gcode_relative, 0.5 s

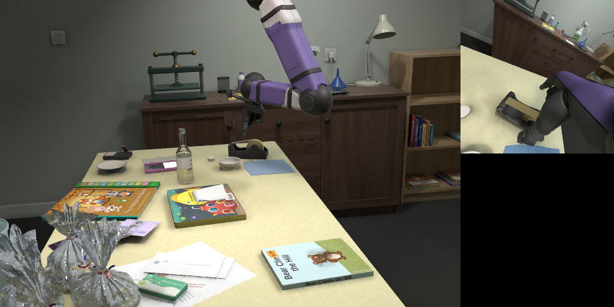R 32 -243 109, 17 -5 -98, -28 -96 0, 64, tips 15 -10 122, 15 103 119, 6 36 87, -9 31 78, -19 32 70. Base. Camera 270 1517 541, -9 -95 -28, -99 11 -4

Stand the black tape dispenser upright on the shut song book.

G91 G1 X-2.2 Y0.8 Z0.1 A0.1 B-0.1 C-0.5 S64.1
